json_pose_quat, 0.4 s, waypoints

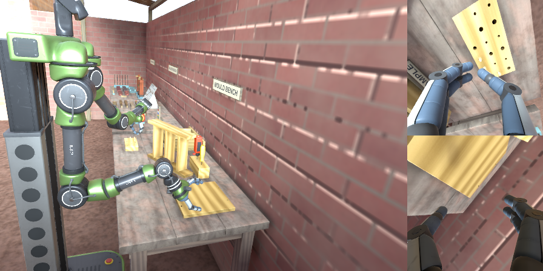R 555 -217 115, 81 30 -50, 17 69 70, 104, tips 0 -61 145, 12 60 147, -12 60 147. L 371 738 108, 1 0 -100, -85 53 -1, 8, tips 0 13 146, 12 -12 147, -12 -12 146. Base. Camera 190 -1181 745, 34 89 -31, 94 -33 8
{"right": {"position": [0.555, -0.217, 0.115], "rotation": [0.400, 0.250, 0.828, 0.303], "gripper": 0.104, "thumb": [0.000, -0.061, 0.145], "index": [0.012, 0.060, 0.147], "middle": [-0.012, 0.060, 0.147]}, "left": {"position": [0.371, 0.738, 0.108], "rotation": [0.002, -0.485, 0.874, -0.003], "gripper": 0.008, "thumb": [0.000, 0.013, 0.146], "index": [0.012, -0.012, 0.147], "middle": [-0.012, -0.012, 0.146]}, "base": [0.000, 0.000, 0.000]}

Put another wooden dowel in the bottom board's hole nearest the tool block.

{"right": {"position": [0.556, -0.218, 0.115], "rotation": [0.400, 0.251, 0.828, 0.303], "thumb": [0.000, -0.061, 0.146]}, "left": {"position": [0.359, 0.743, 0.070], "rotation": [0.001, -0.504, 0.864, 0.000], "gripper": 0.009, "index": [0.012, -0.012, 0.146]}}
